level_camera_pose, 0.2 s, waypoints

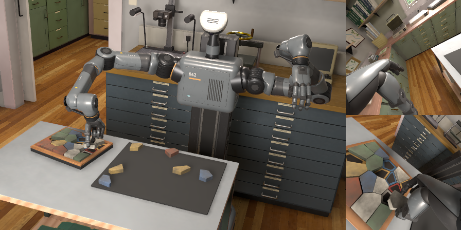R -301 914 1617, -9 96 -27, 33 28 90, 23, tips 16 18 124, 26 70 125, 6 45 64, -13 42 57. L 507 606 1493, 0 100 0, 2 0 100, 96, tips 17 13 122, 29 -106 123, 6 -107 125, -18 -107 121. Base. Camera 990, 3 42 91, 100 -6 0
R425728654491596473533528590023t500500500i500500500m500500500r500500500 L627652623500600500502500600096t500500500i500500500m500500500r500500500 B500500500

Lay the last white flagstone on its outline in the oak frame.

R422729656487595473545530584007t501509499i499491499r500499501
